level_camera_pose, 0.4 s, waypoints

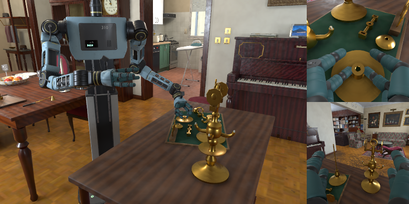R -78 191 885, 100 -6 -5, -5 0 -100, 112, tips 19 -66 131, 19 66 131, -19 66 131, -19 -66 131. L 199 521 1275, 23 53 -82, -96 0 -27, 40, tips 19 28 131, 19 -28 131, -19 -17 129, -19 17 129. Base. Camera 570, 0 32 95, 100 0 0
R480548471600494495495500400112t500500500i500500500m500500500r500500500 L550630569523553418404500473040t500500500i500500500m500500500r500500500 B500500500

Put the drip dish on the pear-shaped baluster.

L551614567523553418404500473040m500512495r500488495
